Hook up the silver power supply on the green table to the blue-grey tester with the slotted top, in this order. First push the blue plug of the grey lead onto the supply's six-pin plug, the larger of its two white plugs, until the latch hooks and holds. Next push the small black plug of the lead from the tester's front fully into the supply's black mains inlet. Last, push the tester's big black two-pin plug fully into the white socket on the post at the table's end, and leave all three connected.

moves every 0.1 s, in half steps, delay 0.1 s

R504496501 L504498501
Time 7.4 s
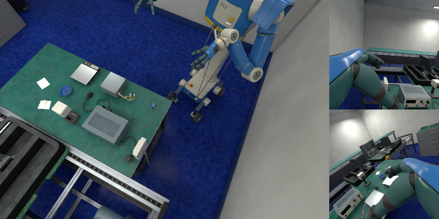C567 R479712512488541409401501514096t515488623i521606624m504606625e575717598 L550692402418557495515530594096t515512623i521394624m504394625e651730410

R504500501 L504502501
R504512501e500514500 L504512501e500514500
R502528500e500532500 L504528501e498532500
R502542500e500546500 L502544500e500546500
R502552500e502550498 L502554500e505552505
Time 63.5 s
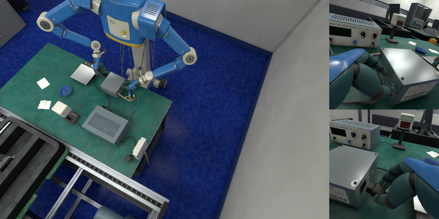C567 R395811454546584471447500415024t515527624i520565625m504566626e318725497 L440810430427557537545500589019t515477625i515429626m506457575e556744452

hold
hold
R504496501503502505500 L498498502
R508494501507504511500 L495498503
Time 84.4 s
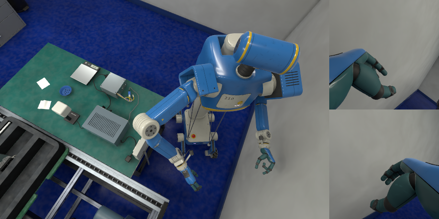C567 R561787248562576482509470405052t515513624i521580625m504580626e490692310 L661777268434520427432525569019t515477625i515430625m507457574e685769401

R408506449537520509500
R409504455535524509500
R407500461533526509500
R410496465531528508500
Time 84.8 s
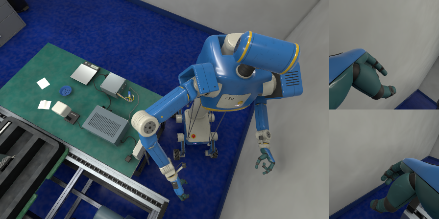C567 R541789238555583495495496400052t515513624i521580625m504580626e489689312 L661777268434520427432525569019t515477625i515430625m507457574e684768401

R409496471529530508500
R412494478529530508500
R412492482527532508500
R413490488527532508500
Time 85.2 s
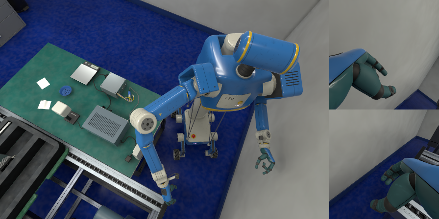C567 R523789233551586501475515404052t515513624i521580625m504580626e487687314 L661777268434520427432525569019t515477625i515430625m507457574e684768401

R417488490525534510500
R418488495525534510500
R422486497523536509500
R421486503523536507500
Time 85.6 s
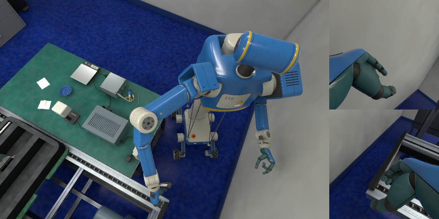C567 R509787232547588504456527414052t515513624i521580625m504580626e489683312 L661777268434520427432525569019t515477625i515430625m507457574e684768401

R424486508521536507500e500494502
R426488512521536509500e495502507
R429486514519536509500
R433486519519536509500
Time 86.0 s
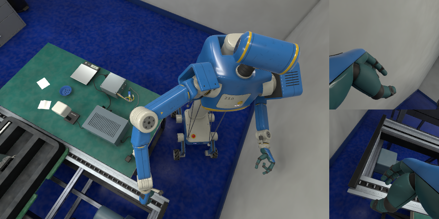C567 R493785233544590506434536434052t515513624i521580625m504580626e488682313 L661777268434520427432525569019t515477625i515430625m507457574e684769401

R434486521519536509500
R438486524521536509500e498506502
R442486528521538509500e498506502
R443488532519538509500e500502500
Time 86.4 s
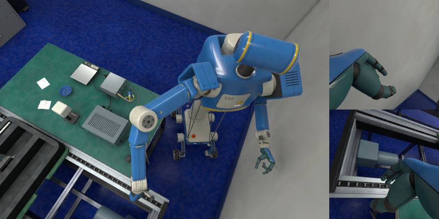C567 R482784237541591507420540455052t515513624i521580625m504580626e488682314 L661777268434521427432525569019t515477625i515430625m507457574e684769401

R445488535519538511500
R448488537519536511500e500504498
R452488540519536511500e498508500
R454490542519536511500
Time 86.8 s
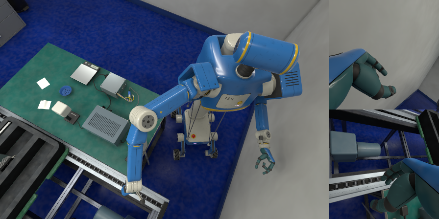C567 R471782243537592509410538481052t515513624i521580625m504580626e488682314 L661777268434520427432525569019t515477625i515430625m507457574e685769401

R457492547521536511500
R461492547521536511500
R467492550521534511500
R470494552522534513500e501514496
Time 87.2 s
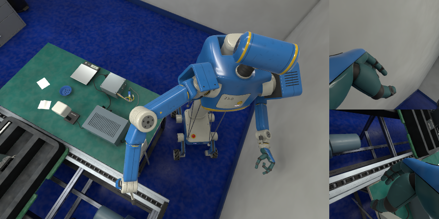C567 R462781252533593513406532508052t515513624i521580625m504580626e488683313 L661777268434520427432525569019t515477625i515430625m507457574e685769401

R474496555524534513500
R476498557524532513500
R480500560524532513500
R485500563526532514500
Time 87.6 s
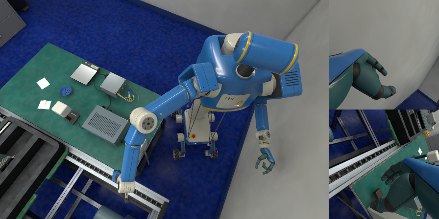C567 R456781262529594520408521533052t515513624i521580625m504580626e488686312 L661777268434520427432525569019t515477625i515430625m507457574e685769401

R491504565526530514500e501524494
R495506566529528512500e503528494
R499508563529526512500
R502504543519518509500
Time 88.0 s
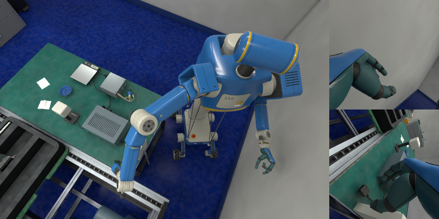C567 R454783275526591531416506553052t515513624i521580625m504580626e489690311 L661777268434521427432525569019t515477625i515430625m507457574e685769401

hold
hold
hold
R502496502
hold
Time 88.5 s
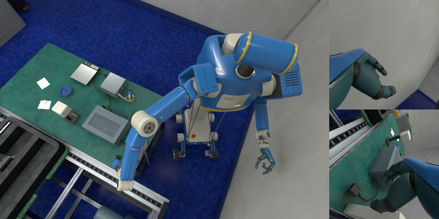C567 R454783279525590535419500558052t515513624i521580625m504580626e489691311 L661777268434520427432525569019t515477625i515430625m507457574e685769401

R502496502
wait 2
R502530512500498500500
R503566521500496500500
R502592527500494500500
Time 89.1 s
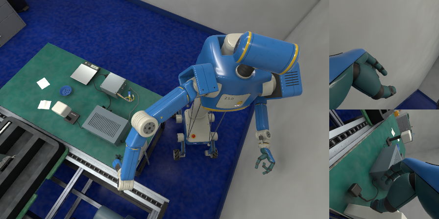C567 R454789281525590536418500557052t515513624i521580625m504580626e489694311 L661777268434520427432525569019t515477625i515430625m507457574e685769401

R498592526500494500500
R500590526500492500500
R501582524498494502500
R501564520498496502500
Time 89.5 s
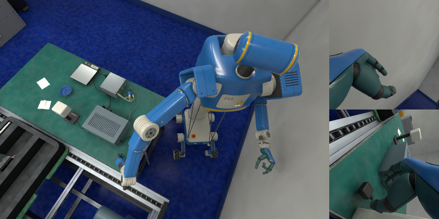C567 R454809286523590537415500553052t515513624i521580625m504580626e491706310 L661777268434521427432525569019t515477625i515430625m507457574e685769401

R502542512
R503528506
R503520505
R503512505
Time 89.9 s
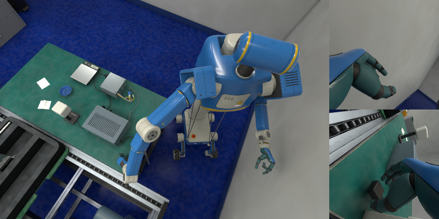C567 R454815287523590537415500553052t515513624i521580625m504580626e493712310 L661777268434521427432525569019t515477625i515430625m507457574e685769401

hold
hold
hold
R500496500t500505500i500495500m500494499
hold
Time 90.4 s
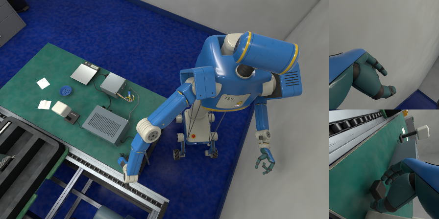C567 R454815287523590537415500553051t515514624i521580625m504579626e493713309 L661777268434520427432525569019t515477625i515430625m507457574e685769401

Rt500505500i500495500m500495500
R502498500t500504500i500495500m500495500
Rt500504500i500495500m500496500
Rt500504500i500495500m500495500
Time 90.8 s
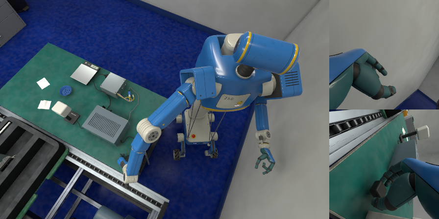C567 R454815286523590537415500553038t515519624i521573625m504572625e493713309 L661777268434520427432525569019t515477625i515430625m507457574e685769401

Rt500504500i500495500m500495500
Rt500504500i500495500m500495500
Rt500501500i500499500m500499500
Rt500508498i500496499m500499499
Rt501516496i500492497m500496498
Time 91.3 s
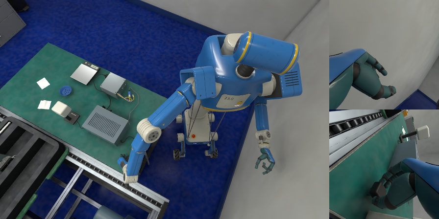C567 R454815286523590537415500553033t515521625i521569625m504569625e493713309 L661777268434520427432525569019t515477625i515430625m507457574e685769401

Rt502520495i499488497m500494498
hold
Ri499487497m500493498
Rt501519496
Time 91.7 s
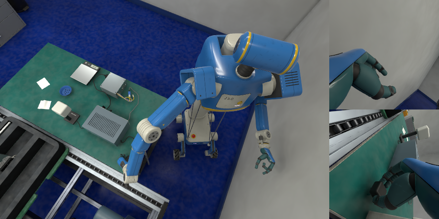C567 R454816286523590537415500553031t515523624i521569625m504569625e493713309 L661777268434520427432525569019t515477625i515430625m507457574e685769401

R502486502e501490492
R502472502
R499454504498498500500
R497442510492496497500
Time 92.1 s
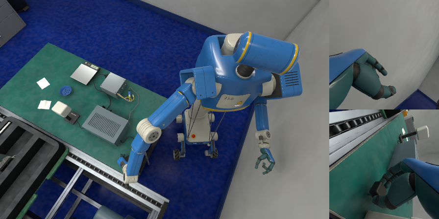C567 R454813286523590536415500553030t515523624i521568625m504569625e492708309 L661777268434521427432525569019t515477625i515430625m507457574e685769401

R491436519482490496500
R488434529475486492500
R487436537469482492500
R489440537465480491500
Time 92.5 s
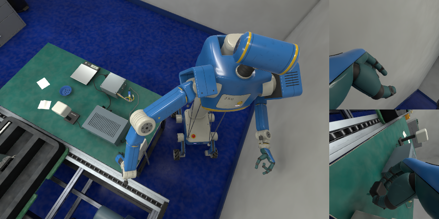C567 R452802289524593527412509546030t515523624i521568625m504569625e482691321 L661777268434520427432525569019t515477625i515430625m507457574e684769401

R491448535465478491500
R492454531465478491500
R494462527465480491500
R494470525465480491500
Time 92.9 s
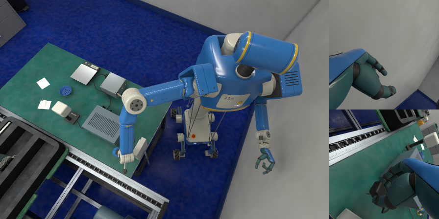C567 R450792295527596506407525527030t515523624i521569625m504569625e475679342 L661777268434520427432525569019t515477625i515430625m507457574e685769401

R497478524465478491500
R499482524465478493500
R501486522467478493500
R501488522467478493500
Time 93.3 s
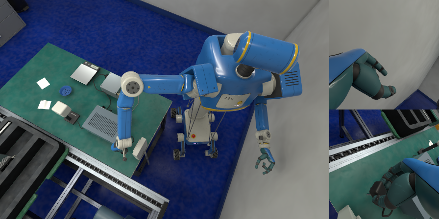C567 R449790298532594490406533510030t515523624i521569625m504569625e474674357 L661777268434520427432525569019t515477625i515430625m507457574e685769401

R501490522465476493500
R501492522465476493500
R501494518468480496500
R502496514476484497500
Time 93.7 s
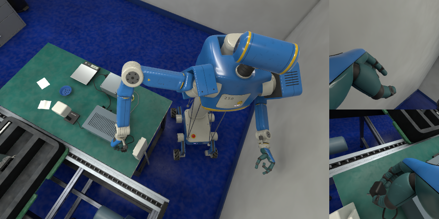C567 R450788301539589475408537487030t515523624i520569625m504569625e475672365 L661777268434520427432525569019t515477625i515430625m507457574e685769401

R501494508482488498500
R499494508486490498500e501494492
R501496508486492498500e502490482
R504500513482488498500e501494478
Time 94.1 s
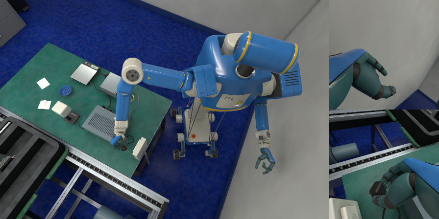C567 R449788303542585468410536476030t515523624i520569625m504569625e475670365 L661777268434520427432525569019t515477625i515430625m507457574e685769401

R506502513476480497500
R505500519470476496500
R503500519468474496500
R501500520468474496500
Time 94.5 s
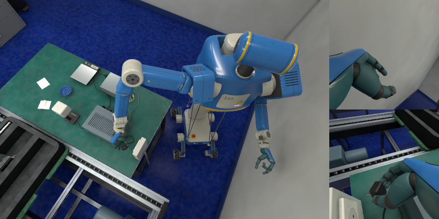C567 R450788305549578460415533459030t516523624i520569625m504569625e474672362 L661777268434521427432525569019t515477625i515430625m507457574e685769401

R501502518468472496500
R503502519469472494500t500519495
R504502517469472494500
R504500517469472494500
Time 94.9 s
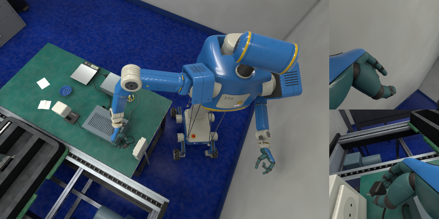C567 R451789308559567455425525438030t516523624i520569625m504569625e472680359 L661777268434520427432525569019t515477625i515430625m507457574e685769401

R506500517470472496500
R506500515470470496500
R508500515471470494500
R511502512471472492500
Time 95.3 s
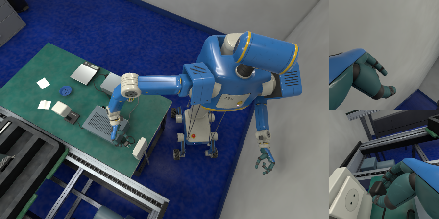C567 R452789311572554456442512420030t516523624i520569625m504569625e471692355 L661777268434520427432525569019t515477625i515430625m507457574e685769401

R513502510471476492500
R520500501477482495500
R531498494484488498500
R530494488
